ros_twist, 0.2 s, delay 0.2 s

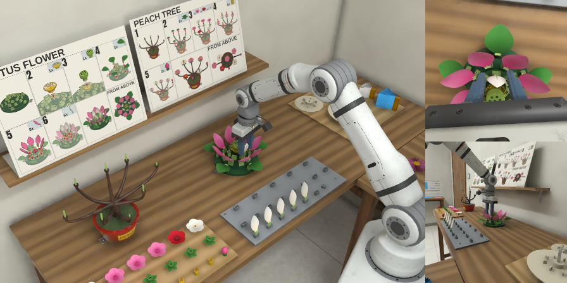R 641 -211 76, 0 0 -100, 15 99 0, 37. Camera 59 990 1188, 40 -67 -63, -86 -52 1

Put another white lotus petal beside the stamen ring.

twist: {linear: {x: -0.069, y: 0.018, z: 0.073}, angular: {x: 0.00, y: 0.00, z: 0.81}}
gripper: {position: 0.037}
